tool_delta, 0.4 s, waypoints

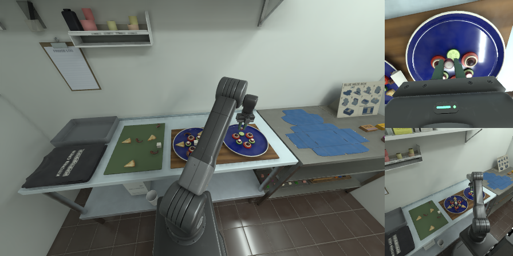R 360 633 699, 0 100 0, 100 0 4, 24. Base. Head -7 42. Camera 718, 0 67 74, 100 0 0

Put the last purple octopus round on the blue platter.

R499516501499500500498 B500500500 E501500
